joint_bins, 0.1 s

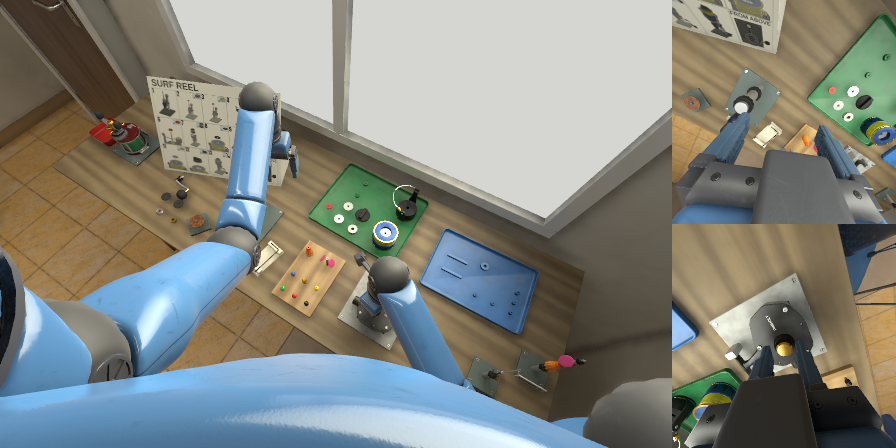R joints -32 -12 112 0 -100 163, 319 -66 86, 0 0 -100, -76 65 0, 33. L joints 2 32 78 0 -110 -2, 615 235 217, 0 0 -100, 0 -100 0, 94. Torso joints 788. Base. Camera 95 8 896, 48 6 -87, 12 -99 0

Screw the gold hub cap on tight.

128 129 134 128 121 128 91 128 128 128 128 128 128 255 128 128 128 128
